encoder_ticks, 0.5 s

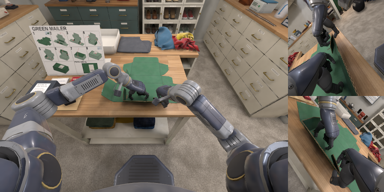R joints 46 42 -76 121 28 -90 30, 427 -93 44, 0 -1 -100, 93 36 0, 12, tips 17 27 106, 18 64 106, 6 44 73, -10 40 65, -22 39 59. L joints 35 69 -87 86 93 -63 -42, 469 31 13, 1 0 -100, -5 100 0, 44, tips 15 -7 120, 15 -88 121, 7 -44 74, -10 -40 66, -21 -39 60. Torso joints 511. Base. Head 0 54. Camera 102 0 542, 59 0 -81, 0 -100 0
2566,2521,1185,3422,2369,1020,2388,12,17,27,106,18,64,106,6,44,73,-10,40,65,-22,39,59,2443,2837,1063,3024,3103,1335,1566,44,15,-7,120,15,-88,121,7,-44,74,-10,-40,66,-21,-39,60,511,0,0,2048,2049,2663

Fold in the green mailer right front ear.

2529,2528,1191,3412,2359,1014,2412,0,19,43,100,20,50,103,6,44,68,-10,40,60,-20,40,55,2444,2821,1055,3009,3103,1341,1544,30,12,-10,119,15,-87,121,7,-44,74,-10,-40,66,-21,-40,60,510,0,0,2048,2047,2663
